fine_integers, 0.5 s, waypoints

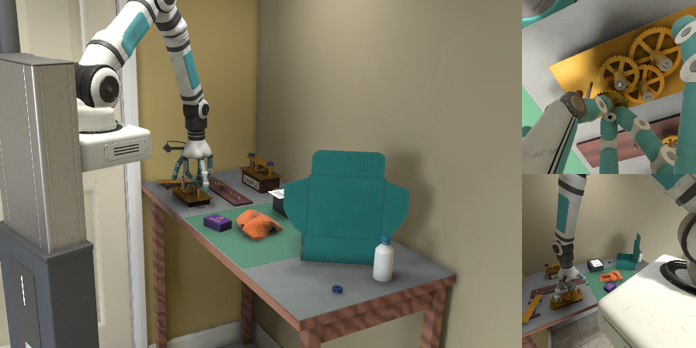R 509 137 74, 0 0 -100, 100 -3 0, 7, tips 0 -9 146, 89 -29 145, 7 11 146, -7 10 146, -89 -29 145. Camera -653 -1302 663, 69 67 -29, 70 -71 2
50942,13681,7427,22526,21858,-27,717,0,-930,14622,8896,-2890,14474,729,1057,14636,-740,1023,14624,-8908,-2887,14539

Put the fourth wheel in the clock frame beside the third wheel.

50898,13713,5808,21638,22753,49,0,0,-40,14087,8908,-2883,14466,149,348,14142,-138,394,14173,-8892,-2894,14548
